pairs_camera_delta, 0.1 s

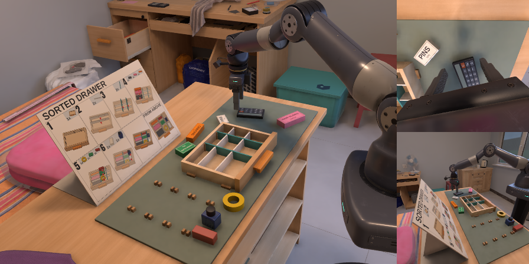R 150 -115 1437, 7 85 53, 26 -53 81, 74. Base. Camera 741, -7 -84 -53

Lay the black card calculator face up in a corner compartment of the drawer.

position x=+1 y=+6 z=+4 rotation rx=+0.3 ry=+0.1 rz=+0.1 | base forward=+0 left=+0 turn_left=+0.0
